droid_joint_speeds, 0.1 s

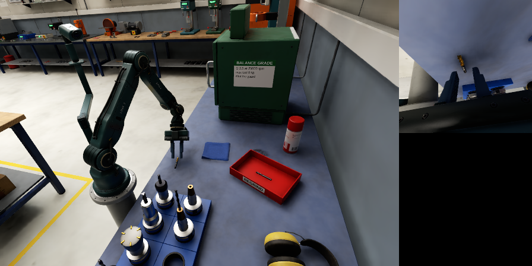R joints -29 40 117 32 55 -49, 293 46 35, -35 -54 -76, 83 -55 1, 28. Camera 76 -667 662, 36 74 -57, 87 -48 -7

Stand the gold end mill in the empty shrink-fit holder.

[0.00, 0.00, 0.00, 0.00, 0.00, 0.00, 0.74]
